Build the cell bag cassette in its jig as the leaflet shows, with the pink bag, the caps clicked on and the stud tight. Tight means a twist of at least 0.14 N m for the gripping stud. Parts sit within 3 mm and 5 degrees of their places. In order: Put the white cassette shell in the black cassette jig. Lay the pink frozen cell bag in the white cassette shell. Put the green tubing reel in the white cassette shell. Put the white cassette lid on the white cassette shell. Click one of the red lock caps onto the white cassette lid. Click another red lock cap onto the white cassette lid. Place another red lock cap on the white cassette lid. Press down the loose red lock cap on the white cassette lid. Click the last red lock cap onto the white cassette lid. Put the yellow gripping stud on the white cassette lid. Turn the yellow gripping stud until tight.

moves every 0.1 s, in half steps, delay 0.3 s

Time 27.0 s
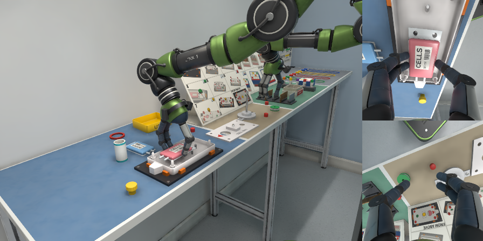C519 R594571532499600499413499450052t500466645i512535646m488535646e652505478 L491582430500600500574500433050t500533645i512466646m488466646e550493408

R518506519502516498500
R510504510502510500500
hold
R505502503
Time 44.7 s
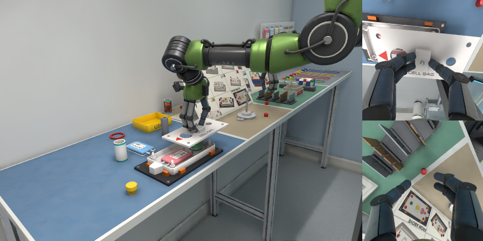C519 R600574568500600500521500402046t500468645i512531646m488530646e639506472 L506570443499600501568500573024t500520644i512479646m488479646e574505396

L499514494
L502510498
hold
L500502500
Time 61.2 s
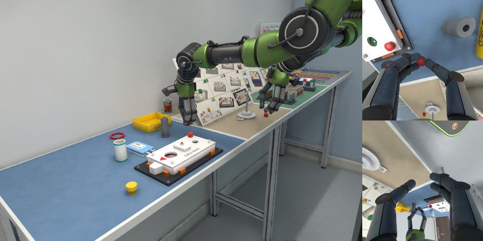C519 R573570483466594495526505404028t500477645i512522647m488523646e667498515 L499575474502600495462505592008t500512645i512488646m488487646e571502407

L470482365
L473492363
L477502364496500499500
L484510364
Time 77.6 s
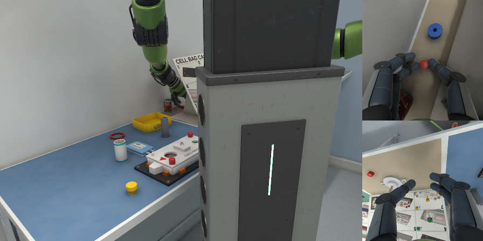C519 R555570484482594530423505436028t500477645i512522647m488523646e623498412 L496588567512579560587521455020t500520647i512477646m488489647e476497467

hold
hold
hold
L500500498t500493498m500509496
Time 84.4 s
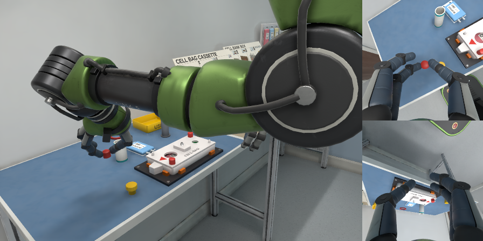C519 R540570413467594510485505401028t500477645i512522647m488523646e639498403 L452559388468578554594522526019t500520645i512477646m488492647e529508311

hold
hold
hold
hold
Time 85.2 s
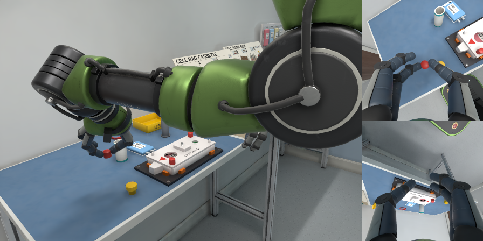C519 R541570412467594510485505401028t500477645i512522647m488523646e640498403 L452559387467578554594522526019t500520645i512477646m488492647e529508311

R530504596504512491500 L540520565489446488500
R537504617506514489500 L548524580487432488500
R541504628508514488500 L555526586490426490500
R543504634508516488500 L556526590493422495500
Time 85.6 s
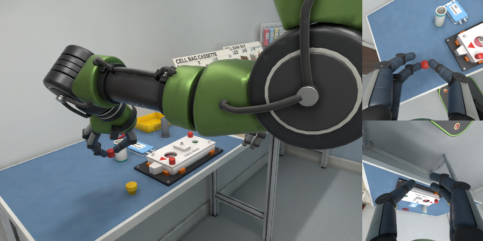C519 R542570418469594511482506402028t500477645i512522647m488523646e640498400 L454561391464580548592520535019t500520645i512477646m488492647e529508310

R543504636509516486500 L554526589496424499500
R543504636509516486500 L554526589499426504500
R545504636510516488500 L550524583502432508500
R547504635510516488500 L548520582504436511500
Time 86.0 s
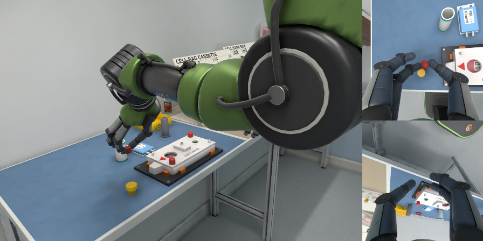C519 R549571438476596516475510404028t500477645i512522647m488523646e637499383 L461565404453585525571520568018t500520645i512477646m488492647e527508309

R553504634510516490500 L546518574505442513500
R558502631510514490500 L542518565505448513500
R564500628511514492500 L533522548504462511500
R569500624511514494500 L521526530504474507500
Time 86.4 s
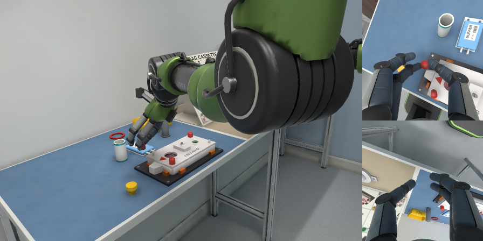C519 R555572460484596522468516407028t500477645i512522647m488523646e623502375 L468569417444582504539523589018t500520645i512477646m488492647e522508317

R573498622511514494500 L511526512
R575498621511512496500 L505520503
R576496619511512496500 L502514498
R578498618509512496500
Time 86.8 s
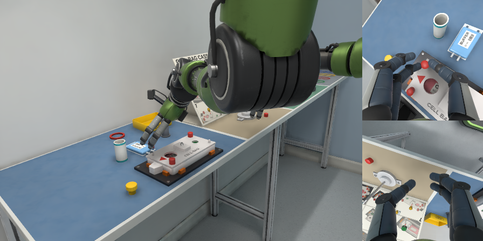C519 R565572481490596527462521410028t500477645i512522647m488523646e610506377 L473573425439579493518523596018t500520645i512477646m488492647e521507328

R577502614509512496500
R572506609509510496500
R559510588508508498500
R544512564506506499500
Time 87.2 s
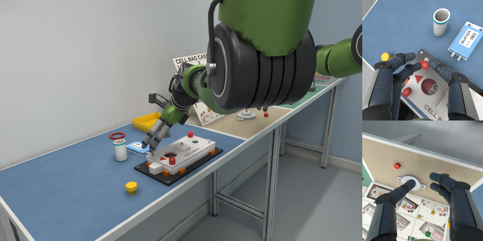C519 R577572501494594532456527414028t500477645i512522647m488523646e601508386 L473576425439579492517523596018t500520645i512477646m488492647e520507330

R527510539504504499500
R515506521
R509502512504502497500
R505502505
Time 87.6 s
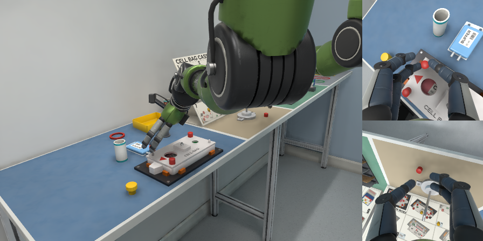C519 R587574516496593536453530417028t500477645i512522647m488523646e597508397 L473576425439579492517523596018t500520645i512477646m488492647e520507330

R505500503
hold
hold
R500498498
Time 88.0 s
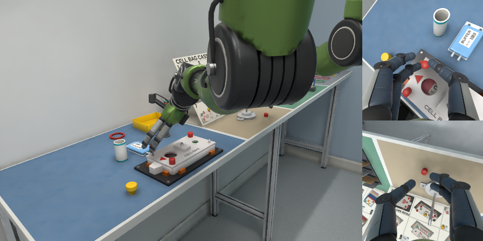C519 R588575518497593537452532418028t500477645i512522647m488523646e597508400 L473576425439579492517523596018t500520645i512477646m488492647e520507330

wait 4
L499500496
hold
hold
R498502502490500502500 L498502500494500499500
R498508509480500502500 L496506503489500496500
R497516515469500500500 L497512505487500497500
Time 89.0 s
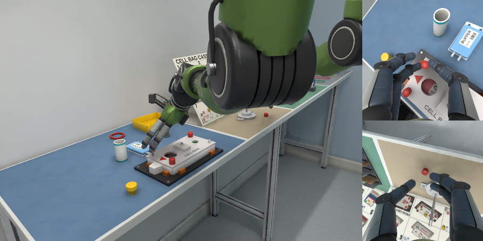C519 R588575518497593537452532418028t500477645i512522647m488523646e597508400 L473576425439579492517523596018t500520645i512477646m488492647e520507330

R498520519463500500500 L498518502
R498522521459500500500 L500522500
R498522521459500500500 L500522498498500498500
R498526519461498500500 L500518498
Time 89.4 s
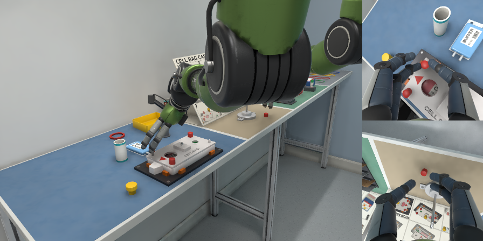C519 R588577519497595530452525416028t500477645i512522647m488523646e596508405 L473577425440579489517527595018t500520645i512477646m488492647e520507333

R497532515465498499500 L499514496
R498540511473500500500 Lt500500501
R497544507484500499500 Lt500501503
R498534502 Lt500500503
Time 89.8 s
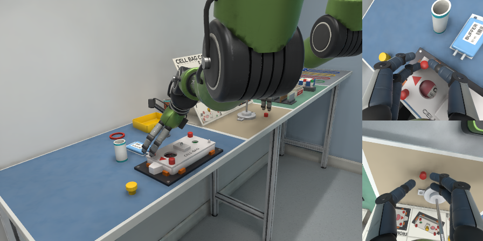C519 R588581523497600508452505412028t500477645i512522647m488523646e594505420 L473580426440579487518529594018t500519644i512477646m488491647e519506335

hold
R500490498 L498500498500500500500t500501501m500512495
R499486496502500500500 Lm500513495
hold
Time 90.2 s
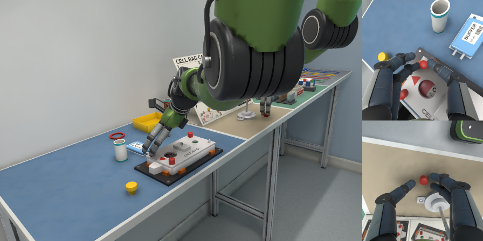C519 R587588524497600495453495412028t500477645i512522647m488523646e592502431 L473580426440579487518528594017t500517645i512477646m488490647e519506335

Lm500512495
Lt500499500
R500500500 L500502498t500499500m500507497
R500506502 L499502496m500502500
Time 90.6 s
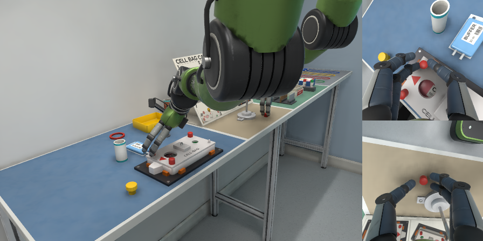C519 R587587524498600496453495412028t500477645i512522647m488523646e592502430 L473579426441579488518528594018t500518646i512477646m488490647e519506335

R498510502 L499500496t500501500i500499500m500499500
Lt500503500i500497500m500498500
R500504498 L499492494500500498500t500505500i500496500m500497499
L498474492500502490500t500507500i500494500m500494499
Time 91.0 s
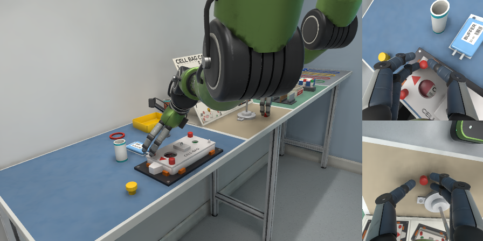C519 R587588524498600496453495412028t500477645i512522647m488523646e592502430 L473579426440579487518528594018t500518646i512477646m488489648e519506335

L496462493499504478500i500497500m500488499
L496468491499506455500t500502500i500500501m500491500
L494482491499510439500i500504501
L492496491501514426500i500505500
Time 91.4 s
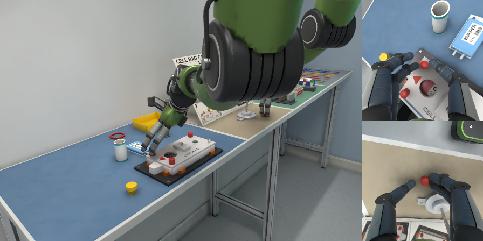C519 R587589525498600496453495412028t500477645i512522647m488523646e592502431 L473578426443581488519528594028t500523646i512473646m488485647e519506334

L491500494505516425500
L492502493505514436500
L495500495506510452500
L499498494504506471500
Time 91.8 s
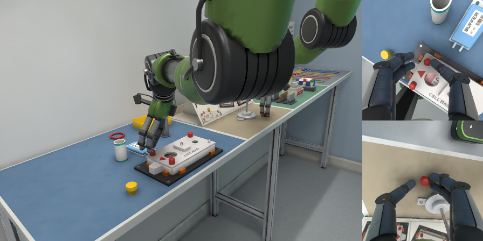C519 R587589524497600496453495412028t500477645i512522647m488523646e592502431 L473575425471595490532520593031t500524646i512476647m488478647e516506334

hold
L501498496
hold
hold
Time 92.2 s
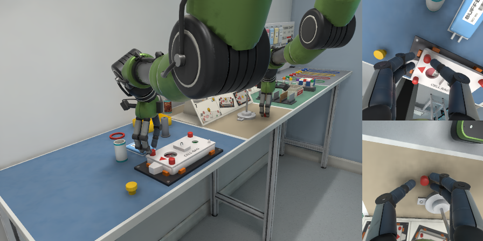C519 R587589525498600496453495412028t500477645i512522647m488523646e592502431 L472576424496600493541508591030t500524646i512477646m488477647e510505337

Lt500497499i500501500m500502499
L502498498t500494499i500505500m500506499
Lt500494500m500505500
L501500496t500495500m500504500
L501504496t500496500i500505500m500504500
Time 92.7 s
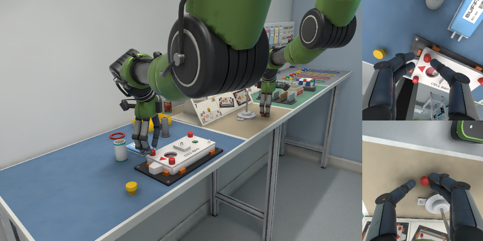C519 R587589524498600496453495412028t500477645i512522647m488523646e592502431 L472576424497600494541507591030t500524646i512477646m488478647e510504338

L499508496t500495500m500505500
L500510498t500495500i500505500
L500512498t500495500i500505500m500504500
L499516496t500501500i500505500m500505500
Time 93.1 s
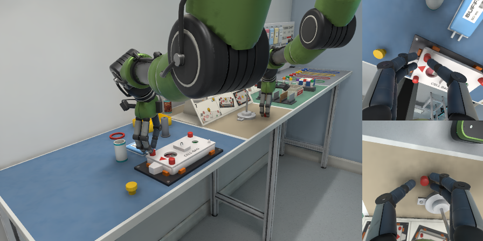C519 R587589524498600496453495412028t500477645i512522647m488523646e592502431 L473576424497600494541507591018t500517645i512482646m488483646e510504338

L499518494i500505500m500505500
L498518492i500505500m500505500
L498518492i500505500m500505500
Li500505500m500505500
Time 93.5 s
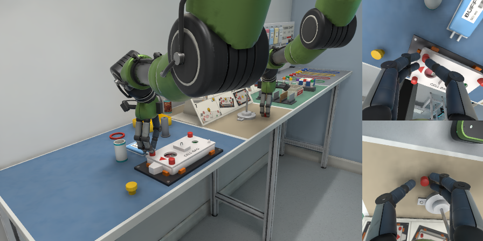C519 R588589524497600496453495412028t500477645i512522647m488523646e592502431 L473577425497600494541506591009t500513645i512488647m488488646e510504338

Lt500501501i500501499m500501499
Lt500498500i500502498m500502498
L498516490
hold
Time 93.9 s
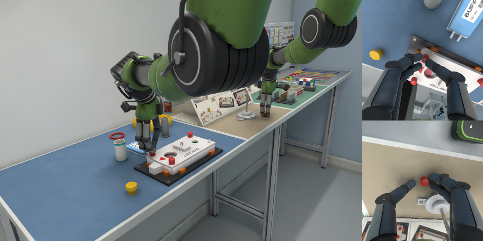C519 R587589524497600496453495412028t500477645i512522647m488523646e592502431 L473577425497600495541506591003t500513644i512493647m488494647e509504338

hold
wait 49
Rt500507500i500492499m500493500 L499502494498500500500t500501501i500498501m500498501
Rt500511500i500488499m500488500 L499492496t500507502i500490502m500490502
Rt500511500i500489500 L500490498500500500500t500515502i500480502m500480502
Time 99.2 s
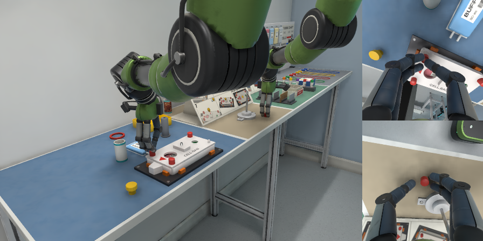C519 R587589524497600496453495412028t500477645i512522647m488523646e592502431 L473577425497600495541506591000t500512643i512495645m488496645e509504338

Rt500503499i500497499m500497499 L500488500t500517502i500479501m500480501
Rt500507497i500494498m500495498 L502482500i500484500m500483500
Rt500512494i500490496m500491496 L503474495
L500466480505496503500m500495500
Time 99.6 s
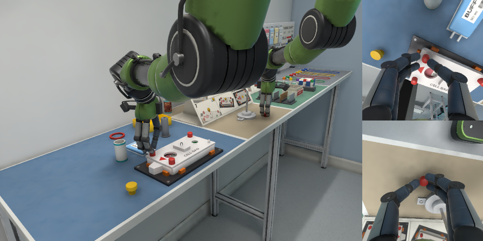C519 R587589525498600496453495412010t500486646i512513647m488514647e592502431 L473577425498600495541506591021t500521645i512483647m488484647e510504338

Rt500511495i500490496m500491496 L493464458511492506500
L489476427521484510500
R497492495t500510496 L483490401528480515500
R489472486m500491497 L481502381532476516500
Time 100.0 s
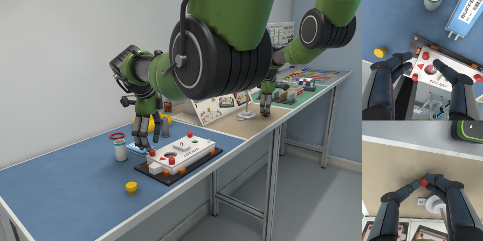C519 R587589525497600496453495412007t500488644i512512646m488513646e592502431 L473573424497600496541505591042t500530646i512472646m488471646e510505337

R478450474 L480506375534476517500
R455434452 L481510379536476515500
R435430432 L482510387534476515500
R419436415500500502500 L485512411527480511500
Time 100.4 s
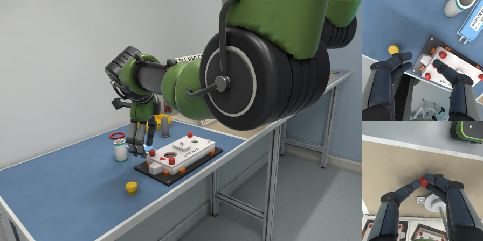C519 R586587524498600496453495412007t500488644i512512646m488513646e592502430 L470571409489599510531494595042t500530646i512471646m488471647e520508320

R411444406 L490510435520486508500
R408456401 L493510458513492505500
R405466399 L497508474
R406478395 L499506486505496503500
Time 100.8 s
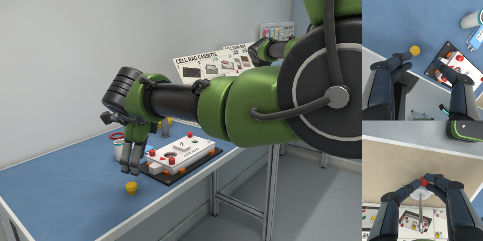C519 R576576513497600497453496412007t500488644i512512646m488513646e592506419 L467572393480595525520478596042t500530646i512471646m488471647e534507303

R408488393 L500504492
R407496391496500503500
R407498391
R407500391
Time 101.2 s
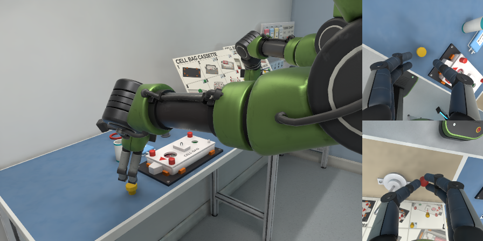C519 R561571497497600497453496412007t500488644i512512646m488513646e592508407 L467574389477593529518474595042t500530646i512471646m488471647e539506300

R409502390
R407504391496498501500
R407504391
R407502391496500501500
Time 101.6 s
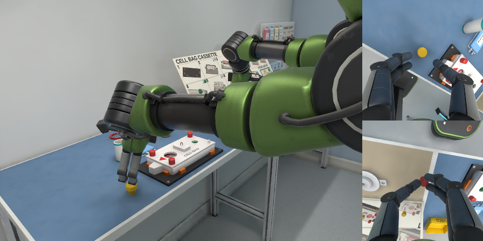C519 R547571479496600496453495412007t500488644i512512646m488513646e595508400 L467574389477593529517474595042t500530646i512471646m488471647e540506300

R407502391496500501500
R410502394
R415506399494500501500
R434514422
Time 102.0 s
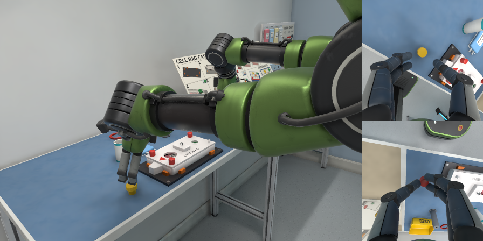C519 R532571462497600495453494412007t500488644i512512646m488513646e595508398 L467574389477593529517474595042t500530646i512471646m488471647e540506300

R456522446496500501500
R478524472
R491520488
R497512496
